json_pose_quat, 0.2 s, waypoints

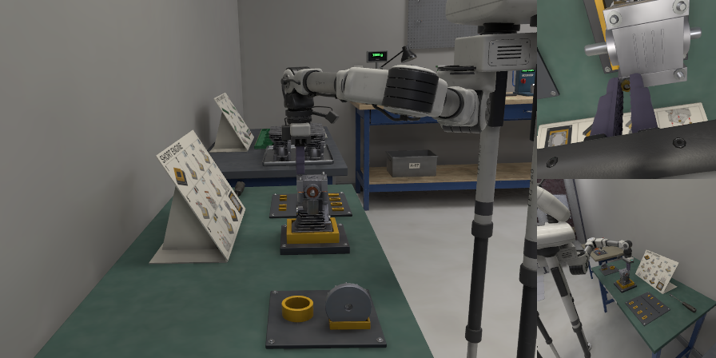R 645 -8 1011, 0 0 -100, -4 100 0, 9. Base. Camera 666 1247 1290, 5 -97 -23, -100 -4 -4
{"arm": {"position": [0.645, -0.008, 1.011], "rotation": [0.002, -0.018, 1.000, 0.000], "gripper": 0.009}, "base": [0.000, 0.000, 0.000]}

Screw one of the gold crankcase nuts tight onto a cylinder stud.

{"arm": {"position": [0.645, -0.008, 1.010], "rotation": [-0.001, 0.231, 0.973, 0.003], "gripper": 0.007}}
